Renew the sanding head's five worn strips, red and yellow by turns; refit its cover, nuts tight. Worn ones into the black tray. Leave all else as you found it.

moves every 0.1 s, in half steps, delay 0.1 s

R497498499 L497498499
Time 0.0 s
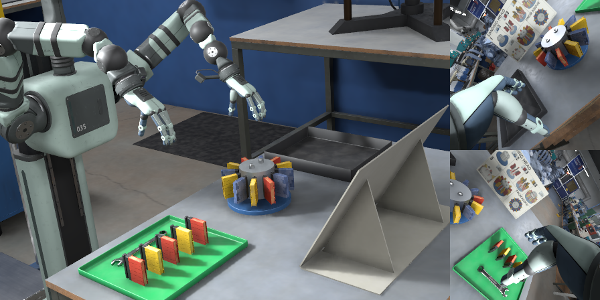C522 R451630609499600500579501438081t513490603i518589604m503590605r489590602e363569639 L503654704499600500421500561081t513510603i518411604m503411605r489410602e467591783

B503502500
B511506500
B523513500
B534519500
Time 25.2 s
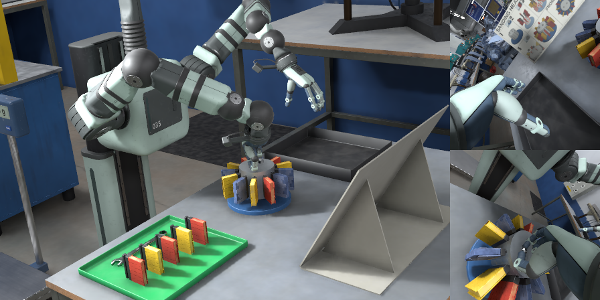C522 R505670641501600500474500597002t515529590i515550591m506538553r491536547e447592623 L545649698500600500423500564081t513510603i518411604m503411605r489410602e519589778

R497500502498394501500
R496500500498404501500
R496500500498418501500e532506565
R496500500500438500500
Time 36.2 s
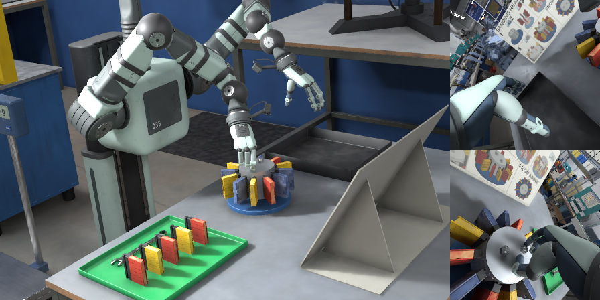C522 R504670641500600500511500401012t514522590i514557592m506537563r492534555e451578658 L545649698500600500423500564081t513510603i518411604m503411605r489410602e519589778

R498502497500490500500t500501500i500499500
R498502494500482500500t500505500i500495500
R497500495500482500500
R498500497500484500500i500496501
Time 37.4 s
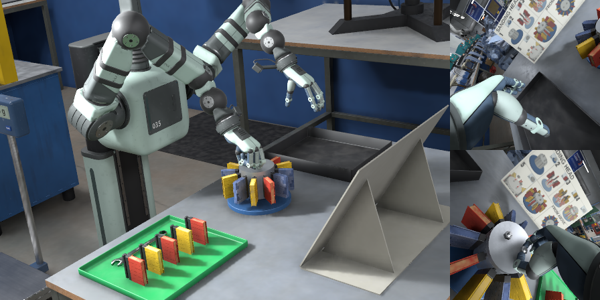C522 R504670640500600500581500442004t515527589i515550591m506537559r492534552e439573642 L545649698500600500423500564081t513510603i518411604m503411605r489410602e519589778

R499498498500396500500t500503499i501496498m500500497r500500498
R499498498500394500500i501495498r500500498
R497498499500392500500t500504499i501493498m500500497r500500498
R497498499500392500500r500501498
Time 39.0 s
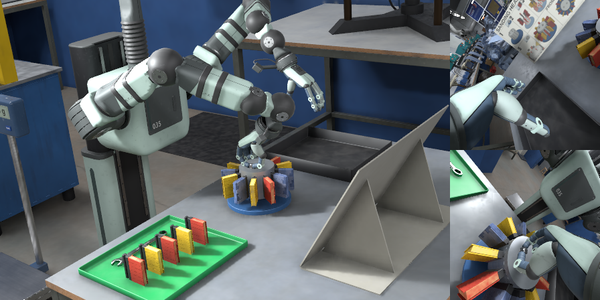C522 R504670641500600500418500557003t515528589i515549591m506538552r492536547e457595635 L545649698500600500423500564081t513510603i518411604m503411605r489410602e519589778

R496498498500438500500i501497499m500500502r500500501
R497500499500456500500r500499502
R497500499500476500500i500497499m500499503
hold
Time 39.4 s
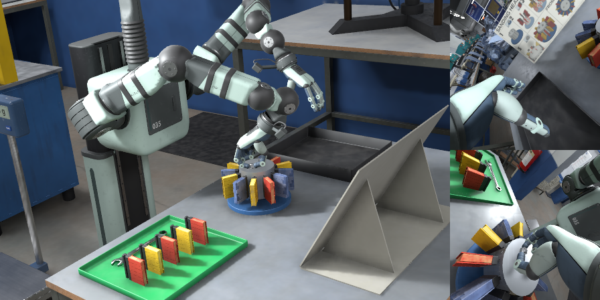C522 R504670641500600500402500518004t514527590i516550591m506538554r492536548e463596645 L545649698500600500423500564081t513510603i518411604m503411605r489410602e519589778

Rr500500501
hold
Rt500501500i500498499
Ri500499500
R497500499499504498500t500499500i500501500r500500499
R497500499499522498500
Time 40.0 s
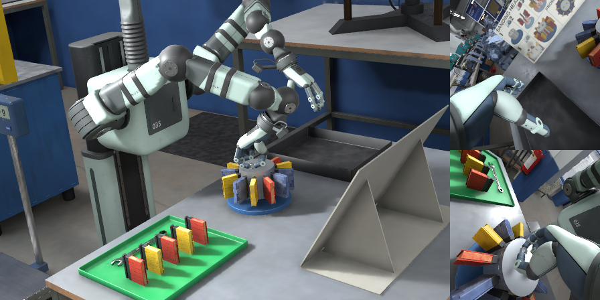C522 R504670641500600500401500517004t514527590i515550592m506537556r492535549e463596646 L545649698500600500423500564081t513510603i518411604m503411605r489410602e519589778

R497500499500544500500t500499500i500501500
R497500499502572499500t500498500i500501500
R499500498502596499500t500497500i500503500
R499498498502608499500t500496500i499507500m500500502r500499502
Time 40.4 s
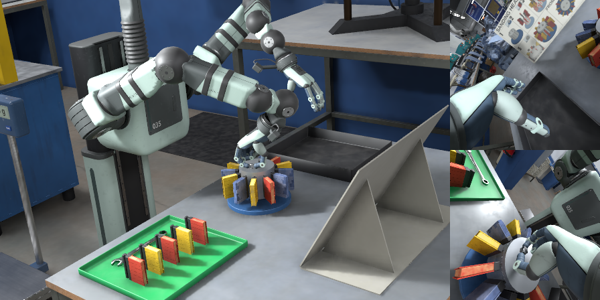C522 R504670641500600500412501547006t514526590i515551591m506537556r492535548e460596639 L545649698500600500423500564081t513510603i518411604m503411605r489410602e519589778

R499498498502608499500i499507500m500500504r500499504
R499498498502608499500i499506500m500500505r500499505
R497498499502608499500i499502500r500499504
R496498498502608499500m499500503r500500503e420480442
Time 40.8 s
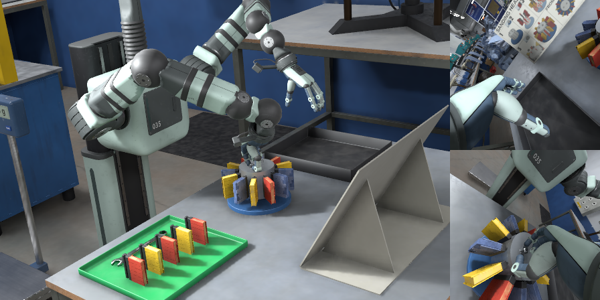C522 R505670641500600499474501596013t514522590i514558591m506537559r492534552e448592624 L545649698500600500423500564081t513510603i518411604m503411605r489410602e519589778

R496498498502608499500i500499501
R498498497502608499500r500500501
R499498498502608499500i500499500
R497500499502608499500i500499500
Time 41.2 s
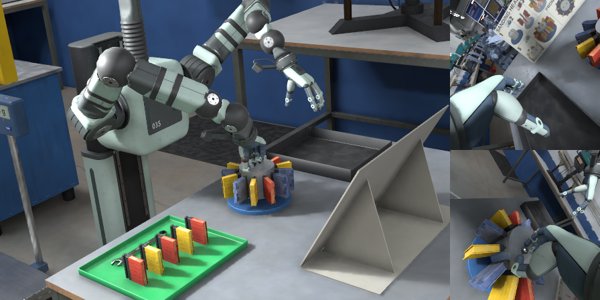C522 R504670640500600500552500586013t514522590i514558592m505536562r492534555e431587614 L544649698500600500423500564081t513510603i518411604m503411605r489410602e519589779

R497500499501608497500
R497500499499610498500
R498500501500610500500
R498500501502606499500
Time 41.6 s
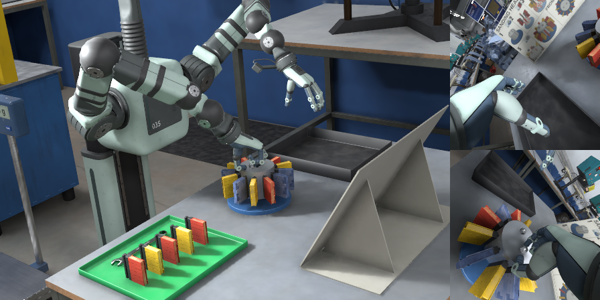C522 R504670640500600500598500521012t514522590i514557591m505536562r492534555e424580618 L544649698500600500423500564081t513510603i518411604m503411605r489410602e519589778

R498500501502604499500
R498498501502606499500
R498498501500610500500e573496610
R499500503500610500500
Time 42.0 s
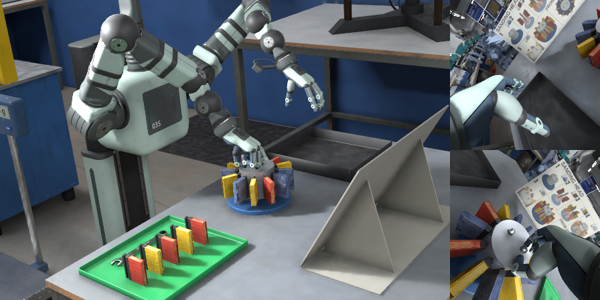C522 R503670640500600500584500446012t514522590i514556591m505536562r492534555e435572638 L545649698500600500423500564081t513510603i518411604m503411605r489410602e519589778

R499500503502608499500
R497500502502586499500
R497500502500558500500
R496500500500530500500
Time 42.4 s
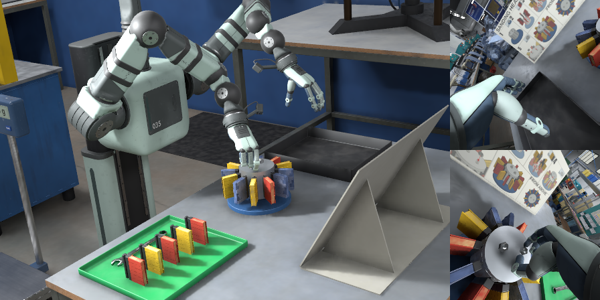C522 R504670640500600500525500403012t514522590i514557592m505536562r492534555e449576655 L545649698500600500423500564081t513510603i518411604m503411605r489410602e519589778

hold
hold
hold
R499500498500494500500i500499500
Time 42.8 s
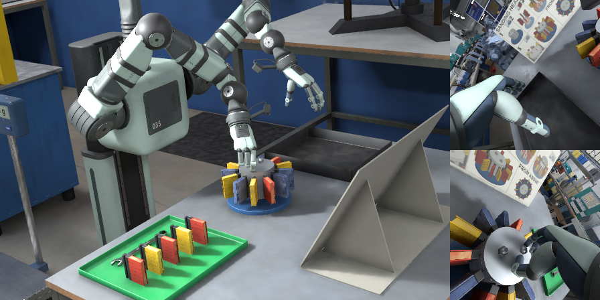C522 R504670640500600500512500401012t514522590i514557591m505536562r492534555e451578657 L545649698500600500423500564081t513510603i518411604m503411605r489410602e519589778

R499500498500490500500t500504500i500496500
R497500499500488500500i500495500
R497498499500488500500t500504500
R497498499500488500500i500495500
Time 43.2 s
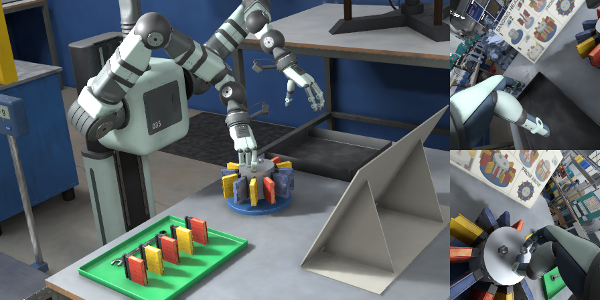C522 R504670640500600500518499402008t514524590i515554591m505536562r492534555e450577657 L545649698500600500423500564081t513510603i518411604m503411605r489410602e519589778

R497500499500482500500t500502500i500501500
R497500499500466500500t500502500i500502500
R497500499500446500500t500502500
R496498498500422500500t500499500i500500501
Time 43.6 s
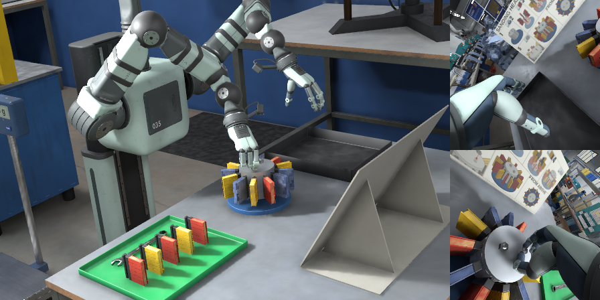C522 R504670640500600500534500406005t514527590i515552591m505537562r492534555e447576654 L545649698500600500423500564081t513510603i518411604m503411605r489410602e519589778

R498498497500402500500t500500499i500497499
R498500497500396500500t501503498i501495498m500500498r500500498
R499500498500396500500t501505498i501494497m500500497e433518381
R497498499500396500500r500500497
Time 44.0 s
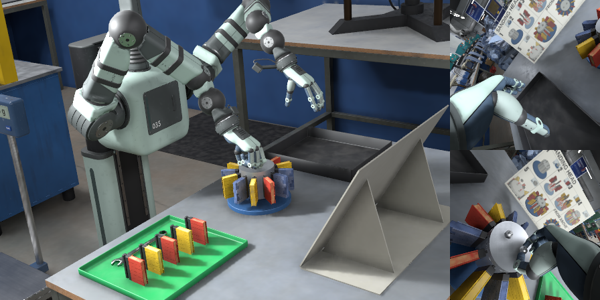C522 R504670640499600500585500447004t515527590i515552591m505536562r492534555e435572638 L545649698500600500423500564081t513510603i518411604m503411605r489410602e519589778

R497498499499396498500t500504499i501495498m500500497
R498498501499396498500r500500498
R498498501500394500500i501494498m500500497r500500498
R500498500500390500500t500504498r500500498
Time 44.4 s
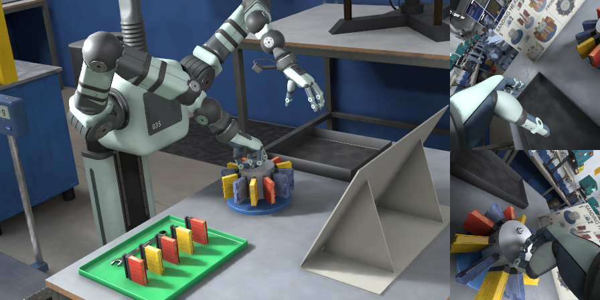C522 R504670640500600500598500520002t515529590i516551591m505537558r492534552e424580618 L545649697500600500423500564081t513510603i518411604m503411605r489410602e519589778

R500498500499390498500i501493498m501500497r500500498
R498498501497392499500r500500498
R497498502498392501500m500500498r500501498
R497500502498392501500m500501498
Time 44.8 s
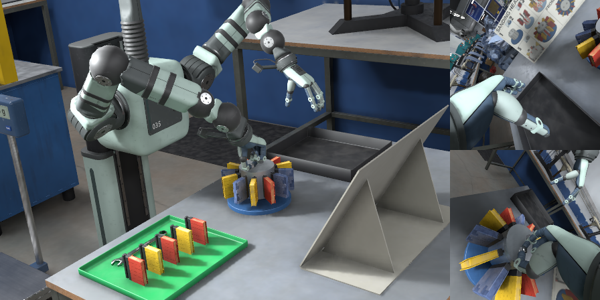C522 R505670640500600500553500585002t515529590i516550592m506537555r492534549e430587615 L545649698500600500423500564081t513510603i518411604m503411605r489410602e519589778

R497500502500392500500t500505498r500501499
R496498500498392501500
R494500502498392501500
R494500502498392501500r500501499
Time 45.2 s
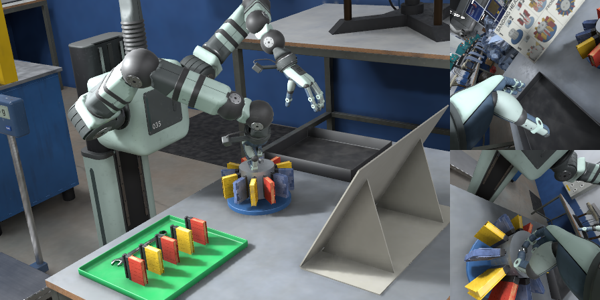C522 R505670641501600500475500597002t515529590i516550592m506538553r492535548e447592623 L545649698500600500423500564081t513510603i518411604m503411605r489410602e519589778

R494500502498394501500
R493500500498404501500
R493498500500418500500e534506564
R494498499500438500500
